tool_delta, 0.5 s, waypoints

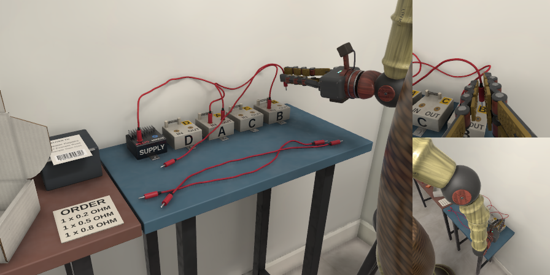R 218 293 964, -65 13 75, 73 -14 67, 9. Camera 1179, 0 44 90, 100 1 0

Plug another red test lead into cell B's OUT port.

R460498516489515516491
